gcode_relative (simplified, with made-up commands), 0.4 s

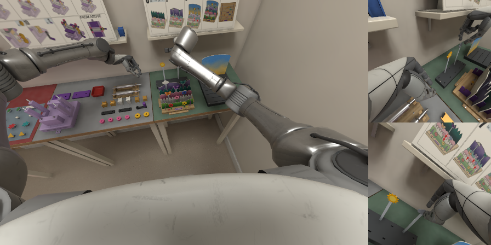R 829 -45 188, 29 2 -96, 95 9 29, 3, tips 16 37 134, 17 65 135, 7 47 80, -11 43 71. L 764 197 136, -25 -47 -85, -94 33 9, 4, tips 16 -36 134, 17 -65 136, 7 -47 80, -11 -44 71. Base. Camera 124 -6 620, 50 -6 -86, -11 -99 0

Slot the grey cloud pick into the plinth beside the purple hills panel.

T1 G91 G1 X1.9 Y-0.7 Z-16.8 A0.0 B0.0 C0.0 S3.3
T2 G91 G1 X0.0 Y0.0 Z0.0 A0.0 B0.0 C0.0 S3.6
